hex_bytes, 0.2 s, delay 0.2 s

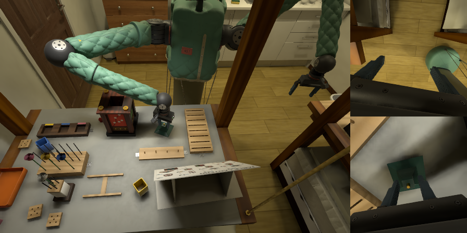R -37 883 648, 0 100 0, -93 0 36, 44. L 775 733 789, 0 100 0, -100 0 10, 110. Base. Camera 937, 3 78 63, 100 -3 0

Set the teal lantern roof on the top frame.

800800800800800800EBC800800800800800800000800800800
